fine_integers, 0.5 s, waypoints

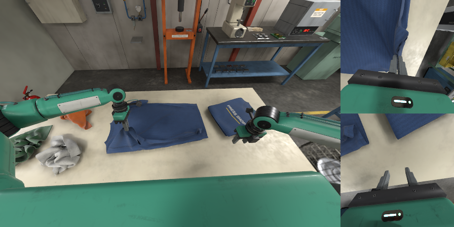R 366 -380 942, 0 0 -100, -1 -100 0, 45. L 470 221 952, -31 0 -95, -95 0 31, 4. Base. Head -3 52. Camera 130 -4 1499, 62 -3 -79, -5 -100 0
36629,-37974,94239,31413,-100,30,4540,46956,22118,95213,20453,-20530,-3218,375,0,0,0,-504,9001

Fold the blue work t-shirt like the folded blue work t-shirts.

36623,-37994,94239,31415,-100,29,4540,52770,22892,91371,19977,-20043,-4012,378,-2,6,4,-518,8994
